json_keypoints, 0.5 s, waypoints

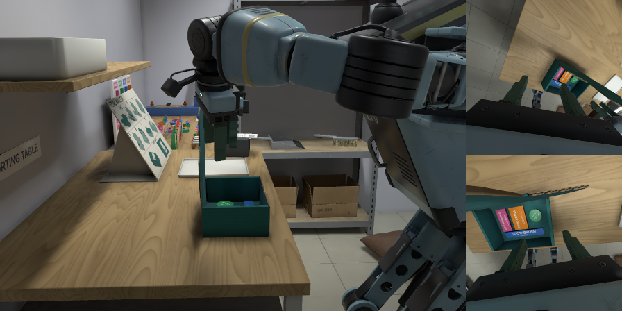R 465 -117 180, 1 9 -100, 9 -99 -9, 72. L 502 227 248, 2 -27 -96, 28 -92 26, 64. Base. Camera 476 1060 439, -1 -97 -25, -100 1 -1
{"right": {"points": [463.7, -127.4, 299.4, 461.2, -71.5, 183.8, 469.2, -162.6, 175.9]}, "left": {"points": [499.2, 258.7, 363.9, 513.7, 188.1, 259.1, 489.8, 265.5, 237.3]}, "base": [0.0, 0.0, 0.000]}

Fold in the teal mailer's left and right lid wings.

{"right": {"points": [500.6, -225.1, 364.2, 483.4, -136.2, 273.0, 517.5, -213.7, 237.3]}, "left": {"points": [524.7, 221.0, 355.7, 517.8, 128.0, 267.4, 538.7, 208.2, 228.7]}, "base": [0.0, -0.1, 0.000]}
